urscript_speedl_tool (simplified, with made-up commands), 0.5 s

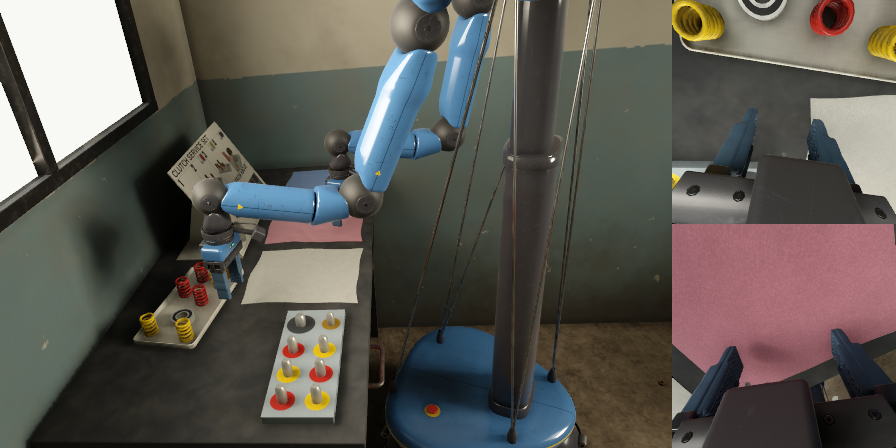R -42 714 1379, 0 100 0, 45 0 90, 94. L -302 662 974, 0 100 0, 26 0 97, 54. Base. Camera 1545, -5 48 88, 100 9 0

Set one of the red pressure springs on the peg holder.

right: speedl(in_tool([0.000, 0.000, 0.000, 0.00, 0.00, 0.00]), a=5)
right: rq_move(0)
left: speedl(in_tool([0.055, 0.056, -0.014, 0.01, 0.00, -0.47]), a=5)
left: rq_move(109)
set_base([0.000, 0.000, 0.000])
